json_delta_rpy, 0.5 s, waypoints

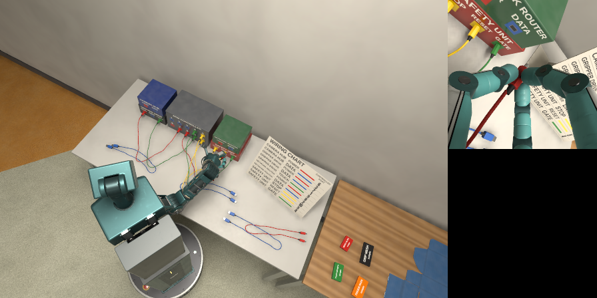R 158 -536 1001, 15 -79 -59, -79 -45 40, 8, tips 0 -14 152, 7 4 150, -13 8 153. Base. Camera -364 -35 2449, 34 -33 -88, -58 -81 8

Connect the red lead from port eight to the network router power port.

{"arm": {"position": {"x": 72.2, "y": 7.8, "z": -37.1}, "rotation": {"roll": -1.9, "pitch": -0.3, "yaw": 15.6}, "grip": 0.00, "thumb": {"thumb_x": 0.0, "thumb_y": 3.9, "thumb_z": -1.8}, "index": {"index_x": 1.7, "index_y": 0.8, "index_z": 0.9}, "middle": {"middle_x": 4.7, "middle_y": -2.6, "middle_z": -2.2}}}
